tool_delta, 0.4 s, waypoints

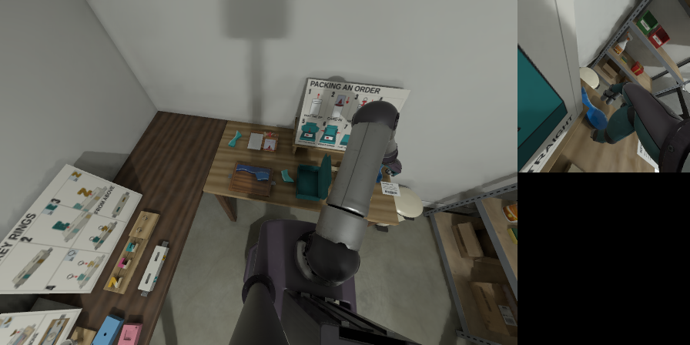R 638 786 434, 1 100 0, 100 -1 -4, 63, tips 15 8 125, 24 86 125, 6 86 125, -10 40 66, -22 39 60. Base. Camera 1633, 0 88 47, 100 0 0

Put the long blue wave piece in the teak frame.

R496500519501500500490t500504500i500493500m500495500r500500500l501501500 B500500501
